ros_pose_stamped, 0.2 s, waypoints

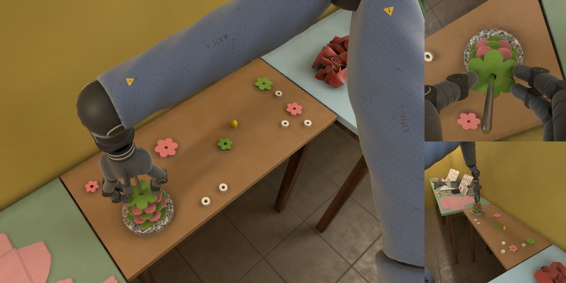R 614 -554 134, -1 -1 -100, 96 29 -1, 48, tips 0 -36 176, 15 34 178, -15 34 178. Base. Camera 378 -192 893, 8 -57 -82, -99 -13 0
pose: {position: {x: 0.6136, y: -0.5540, z: 0.1337}, orientation: {x: -0.596, y: -0.803, z: 0.007, w: 0.003}}
gripper: {position: 0.0476}
thumb: {thumb_x: 0.0000, thumb_y: -0.0360, thumb_z: 0.1763}
index: {index_x: 0.0152, index_y: 0.0343, index_z: 0.1781}
middle: {middle_x: -0.0152, middle_y: 0.0341, middle_z: 0.1782}
base: {forward: 0.0000, left: 0.0000, turn_left: 0.000}

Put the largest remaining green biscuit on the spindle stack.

pose: {position: {x: 0.6134, y: -0.5536, z: 0.1258}, orientation: {x: -0.596, y: -0.803, z: 0.004, w: 0.001}}
gripper: {position: 0.0328}
thumb: {thumb_x: 0.0000, thumb_y: -0.0242, thumb_z: 0.1733}
index: {index_x: 0.0152, index_y: 0.0260, index_z: 0.1763}
middle: {middle_x: -0.0152, middle_y: 0.0256, middle_z: 0.1764}
